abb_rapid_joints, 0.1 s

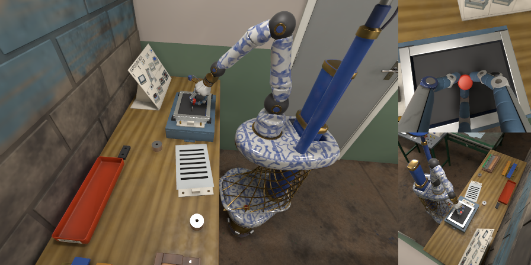R joints 19 7 -10 134 17 10 95, 446 -200 964, 45 -21 -87, -71 -68 -20, 20, tips 0 -17 146, 16 10 146, -16 9 146. Torso joints 519. Base. Camera 499 760 1612, -7 -73 -68, -100 6 3
MoveAbsJ [19.3,7.0,-9.6,133.5,16.9,10.3,94.9], vmax, fine, tool0;
g_MoveTo 20.2;
Set_thumb [0.0,-16.7,145.9];
Set_index [16.3,9.6,145.8];
Set_middle [-16.3,9.3,145.7];
Set_torso [519.2];
Set_base [0.0,0.0,0.0];

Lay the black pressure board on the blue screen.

MoveAbsJ [20.4,7.6,-8.4,134.1,18.5,9.2,93.3], vmax, fine, tool0;
g_MoveTo 5.6;
Set_thumb [0.0,4.4,134.1];
Set_index [-10.7,-7.3,127.7];
Set_middle [10.1,-5.9,127.3];
